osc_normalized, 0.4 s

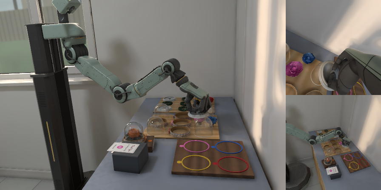R 807 -257 121, 0 0 -100, 97 -26 0, 2, tips 22 39 129, 25 68 131, 8 54 78, -14 50 70. Base. Camera 821 -1419 550, -23 94 -27, 97 21 -8

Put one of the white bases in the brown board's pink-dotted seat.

[-0.038, -0.558, -0.012, 0.005, 0.003, -0.207, 1.00, 0.000, 0.000, 0.000, 0.000, 0.000, 0.000, 0.000, 0.000, 0.000, 0.000, 0.000, 0.000, 0.000, 0.000, 0.000]
